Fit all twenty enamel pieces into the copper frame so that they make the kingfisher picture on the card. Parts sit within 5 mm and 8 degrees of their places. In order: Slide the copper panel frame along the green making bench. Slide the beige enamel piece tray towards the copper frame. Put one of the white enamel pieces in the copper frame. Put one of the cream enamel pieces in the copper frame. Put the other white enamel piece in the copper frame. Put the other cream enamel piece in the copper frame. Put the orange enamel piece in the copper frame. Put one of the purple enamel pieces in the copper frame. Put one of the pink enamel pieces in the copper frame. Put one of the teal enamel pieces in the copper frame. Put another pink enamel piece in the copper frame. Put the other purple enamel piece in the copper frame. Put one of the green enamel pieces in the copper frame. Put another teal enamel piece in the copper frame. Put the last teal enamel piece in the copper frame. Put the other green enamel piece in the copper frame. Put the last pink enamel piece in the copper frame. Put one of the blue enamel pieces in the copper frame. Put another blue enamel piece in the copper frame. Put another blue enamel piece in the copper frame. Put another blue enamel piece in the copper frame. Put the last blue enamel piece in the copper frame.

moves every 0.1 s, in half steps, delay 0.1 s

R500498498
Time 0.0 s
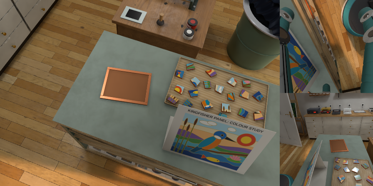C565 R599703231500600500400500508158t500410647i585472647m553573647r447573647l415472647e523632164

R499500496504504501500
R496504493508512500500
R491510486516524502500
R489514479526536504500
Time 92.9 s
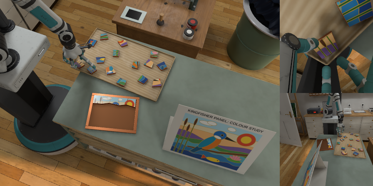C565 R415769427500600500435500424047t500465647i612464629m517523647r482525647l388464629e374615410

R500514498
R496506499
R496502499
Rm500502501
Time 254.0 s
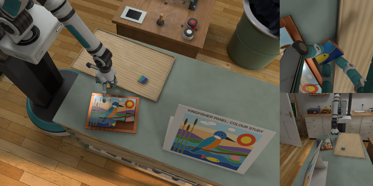C565 R465764385500600501600500505033t500479648i612464629m515522648r485521648l388464629e404625414

R532498397498594500500
R530498396500594500500
R530498396500592500500
R532498397498592500500
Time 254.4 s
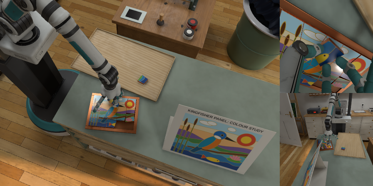C565 R472764362500600501578501438033t500479648i612464629m515522648r485521648l388464629e409633403

R532500399498594500500
R531502401498592500500
R528504408498584500500
R523508421498572500500
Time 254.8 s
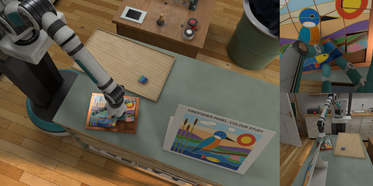C565 R479765340499600501521501402033t500479648i612464629m515522648r485521648l388464629e413645392

R517510444498552500500
R510508465499534498500
R504502484499516498500
hold
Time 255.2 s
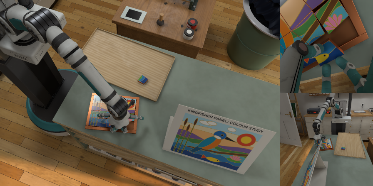C565 R482767331500600500492500400033t500479648i612464629m515522648r485521648l388464629e415652388

R500498502
hold
hold
hold
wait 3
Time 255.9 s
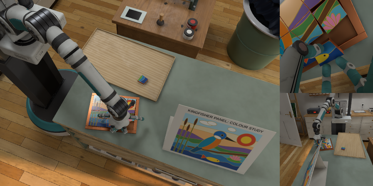C565 R482767331500600500492500400033t500479648i612464629m515522648r485521648l388464629e415652388

R500506502500498500500
R500514502500496500500
R497512503500496500500
R496504507
R493500513
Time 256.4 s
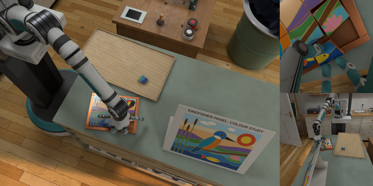C565 R482770331500600500495500400033t500479648i612464629m515522648r485521648l388464629e416653388

R493498513
hold
R497500503
R498504501
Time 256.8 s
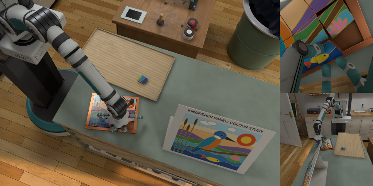C565 R481770333500600500495500400033t500479648i612464629m515522648r485521648l388464629e416652388

R498506500
R499504496
R497500493
R497498495
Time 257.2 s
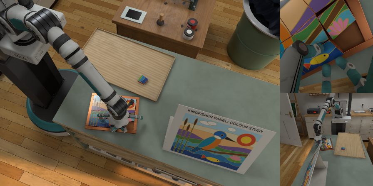C565 R481771332500600500495500400033t500479648i612464629m515522648r485521648l388464629e416653388

hold
hold
Rt500493498m502503500r498503500
Rm503505500r497505500
Rt500493498m504506500r496506500
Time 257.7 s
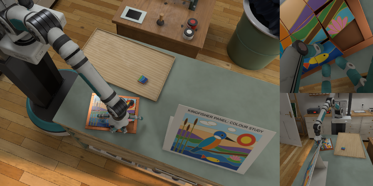C565 R481771332500600500495500400034t500477646i612464629m515522648r484521648l388464629e416653388

Rt500490499m502503500r498504500
Rt500487501m501500499r500500499
Rt500491501m500498499
hold
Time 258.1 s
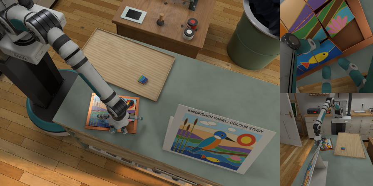C565 R481771332500600500495500400050t500463646i612464629m518526648r482525647l388464629e416653388

hold
hold
R500488500
R500478502
R505470515500494500500
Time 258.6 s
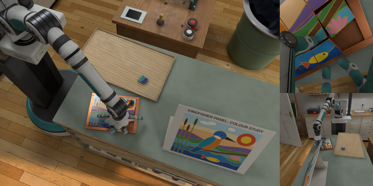C565 R481770332500600500495500400050t500461646i612464629m518525647r482525647l388464629e415652388

R511468531500488500500
R524472555500480500500
R536480576500470500500
R544490592500464500500
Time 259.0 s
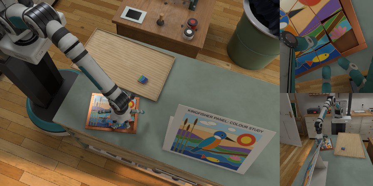C565 R486764341500600500507500400050t500461646i612464629m518525647r482525647l388464629e417647394

R545496599500462500500
R546498601500462500500
R546498601502462500500
R546498601502460500500
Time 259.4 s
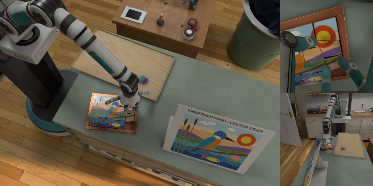C565 R496763363500600499535499406050t500461646i612464629m518525647r482525647l388464629e421645405

R546498601500460500500
R546500601500462498500
R545502599502462499500
R541506590502464500500
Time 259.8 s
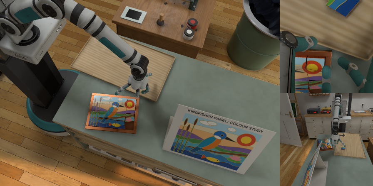C565 R507764385500600499562500421050t500461646i612464629m518525647r482525647l388464629e426646415

R534510576500470500500
R524512555500478498500
R515510534502486499500
R505504515
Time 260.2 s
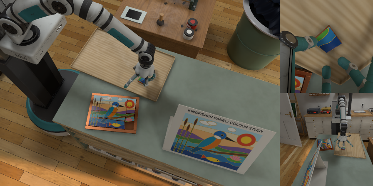C565 R514766400500600500577500436050t500461646i612464629m518525647r482525647l388464629e430649420

R499500504
R498498500500500500500
hold
R496502499
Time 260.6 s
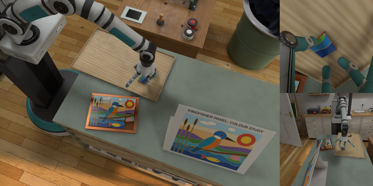C565 R515767402500600500578500437050t500461646i612464629m518525647r482525647l388464629e431650421

R494512499
R494524499
R496522499
R498514500
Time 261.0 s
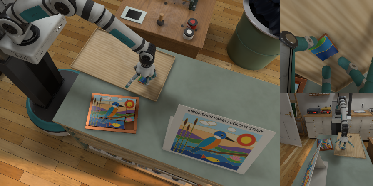C565 R514771402499600500578501437050t500461646i612464629m518525647r482525647l388464629e432652421

R496506499
hold
hold
hold
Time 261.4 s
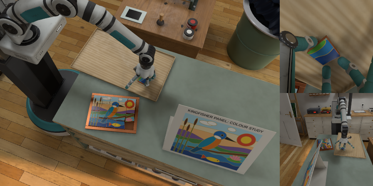C565 R514772402500600500578500437050t500461646i612464629m518525647r482525647l388464629e432652420

hold
hold
R499498498
hold
R497498497
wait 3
Rt500509502m497495501r503495501
hold
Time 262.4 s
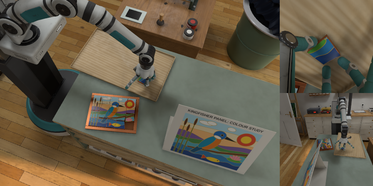C565 R514772401500600500578500437050t500461646i612464629m518525647r482524647l388464629e432652420

Rt500511500m496495500r504495500
Rt500514498m495493498r504494499
Rt500515496m494492497r505493498
Rt500515496m494492497r505493498
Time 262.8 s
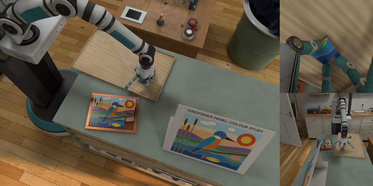C565 R514771401500600500578500437034t500473648i612464629m514520648r486520648l388464629e432652420

Rt500517494m495490496r505491496
Rt500518492m495488495r506489495
Rt500518490m497487495r505488495
Rt500515491m498486495r504487495
hold
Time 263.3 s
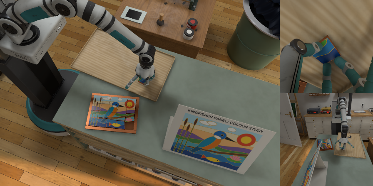C565 R514771401500600500578500437033t500474648i612464629m513521649r487520649l388464629e432652420

hold
R496486499
R497470497500502500500
R494464482500506498500
